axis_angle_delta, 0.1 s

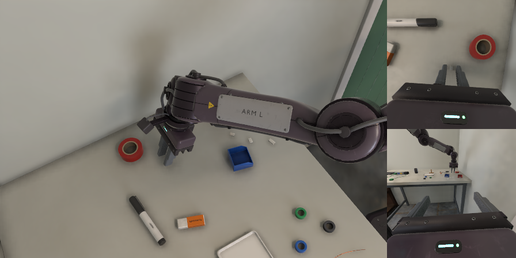R 452 -83 110, -7 100 -7, 99 8 10, 110. L 414 733 29, -8 36 -93, 98 22 0, 22. Camera -51 748 825, 54 -11 -83, -30 -95 -7

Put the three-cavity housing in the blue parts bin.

right position: 0.0 0.0 0.0; rotation: 0.64 -0.76 0.08 0.1
left position: -0.1 0.3 -0.9; rotation: 0.57 -0.19 -0.80 0.2
